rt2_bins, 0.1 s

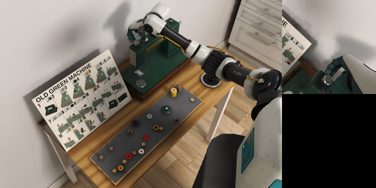R 526 -600 286, 0 0 -100, 93 -38 0, 33, tips 15 23 125, 24 70 125, 6 71 125, -10 40 66, -22 39 60. Base. Camera 261 391 1222, 15 -59 -80, -97 -24 0

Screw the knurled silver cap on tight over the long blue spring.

0 128 128 127 128 129 155 168 128 128 128 128 128 128 128 128 128 128 128 128 128 128 128 128 128 128
